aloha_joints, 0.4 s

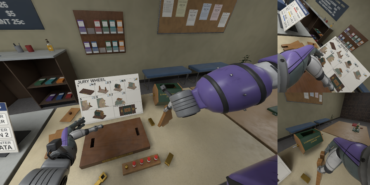R joints -31 126 37 135 -136 82 -12, 475 -273 995, 47 15 -87, 33 -95 1, 28, tips 15 16 124, 15 73 125, 6 45 63, -10 43 55. L joints 15 12 -13 142 -8 -62 104, 469 115 1002, 70 -65 -31, -63 -76 16, 96, tips 15 12 123, 21 -106 124, 4 -106 125, -13 -107 122. Torso joints 447. Base. Head -15 35. Camera 165 -22 1349, 79 -21 -57, -25 -97 0
[0.259, 0.217, -0.231, 2.477, -0.144, -1.082, 1.810, 1.00, 0.015, 0.012, 0.123, 0.021, -0.106, 0.124, 0.004, -0.106, 0.125, -0.013, -0.107, 0.122, -0.546, 2.196, 0.638, 2.357, -2.371, 1.436, -0.205, 0.29, 0.015, 0.016, 0.124, 0.015, 0.073, 0.125, 0.006, 0.045, 0.063, -0.010, 0.043, 0.055, 0.447, 0.000, 0.000, 0.000, -0.255, 0.612]

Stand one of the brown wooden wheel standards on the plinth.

[0.261, 0.216, -0.231, 2.479, -0.145, -1.085, 1.809, 1.00, 0.015, 0.012, 0.123, 0.021, -0.106, 0.124, 0.004, -0.106, 0.125, -0.013, -0.107, 0.122, -0.452, 2.057, 0.565, 2.330, -2.557, 1.081, -0.577, 0.14, 0.018, 0.034, 0.121, 0.017, 0.055, 0.121, 0.006, 0.045, 0.063, -0.010, 0.043, 0.056, 0.447, 0.000, 0.000, 0.000, -0.255, 0.612]
